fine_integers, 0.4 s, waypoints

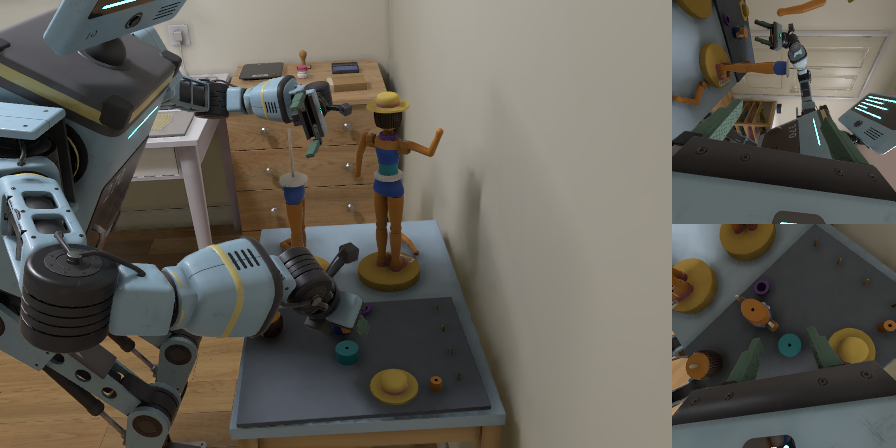R 547 -248 87, 26 53 -81, 89 -45 -1, 62. L 442 271 243, -12 -99 -6, -22 -4 97, 110. Base. Camera 595 -1066 741, -6 87 -49, 100 4 -5
54690,-24845,8657,-23091,-14151,-7398,6161,44205,27069,24291,16121,-2725,792,11000,0,0,0

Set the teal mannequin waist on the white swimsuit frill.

54757,-25151,5905,-22965,-14298,-7603,6161,44200,27059,24263,16119,-2726,789,11000,-2,-3,0
